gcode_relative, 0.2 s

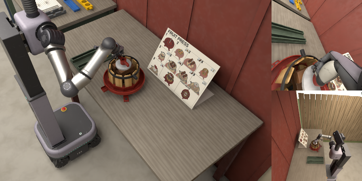R 357 -312 207, -1 0 -100, 87 49 -1, 0, tips 18 37 68, 14 41 105, 5 36 62, -9 34 56. Base. Camera -226 -1277 1245, 38 52 -77, 80 -59 0

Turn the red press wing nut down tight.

G91 G1 X30.5 Y-12.5 Z-0.4
